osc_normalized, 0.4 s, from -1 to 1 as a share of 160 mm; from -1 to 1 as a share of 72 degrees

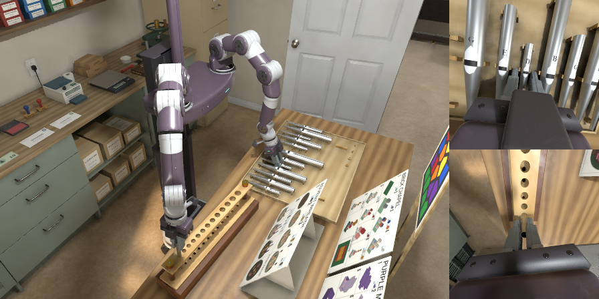R 350 -617 199, 2 -8 -100, 100 10 1, 14. L 430 110 30, 41 0 -91, 0 -100 0, 25. Base. Camera 810 -1109 1147, -38 67 -63, 87 49 0

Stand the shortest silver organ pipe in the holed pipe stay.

[0.002, 0.002, -0.021, -0.003, 0.002, 0.000, 0.41, -0.003, -0.003, -0.004, 0.000, 0.000, 0.000, 0.80, 0.000, 0.000, 0.000]
